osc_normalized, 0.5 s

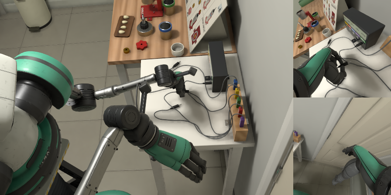R 471 43 1255, 0 0 -100, 100 0 0, 96, tips 15 -12 123, 21 106 124, 4 106 125, -13 107 122, -28 104 102. L 380 506 909, 29 -10 -95, 19 -97 16, 0, tips 17 -35 106, 19 -55 108, 7 -45 63, -10 -43 56, -22 -41 51. Base. Camera 583 -308 2025, -25 55 -80, 96 27 -12

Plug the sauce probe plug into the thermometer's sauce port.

[0.000, 0.000, 0.000, 0.000, 0.000, 0.000, -1.00, 0.000, 0.000, 0.000, 0.000, 0.000, 0.000, 0.000, 0.000, 0.000, 0.000, 0.000, 0.000, 0.000, 0.000, 0.000, 0.195, 0.552, -0.079, -0.157, -0.020, 0.161, 0.99, 0.005, -0.019, -0.012, 0.005, 0.014, -0.012, 0.000, 0.000, 0.000, 0.000, 0.000, 0.000, 0.000, 0.000, 0.000, 0.000, 0.000, 0.000]
